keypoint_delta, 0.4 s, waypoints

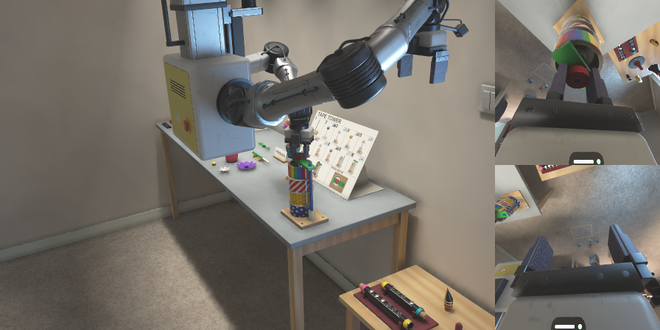R 403 227 1079, 0 100 0, 42 0 -91, 94. L 151 582 1516, 0 100 0, 92 0 -38, 34. Base. Camera 834, -3 37 93, 100 7 0

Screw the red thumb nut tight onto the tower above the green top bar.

R500499500501501500501501500 L503500501462500474536500523 B500500500
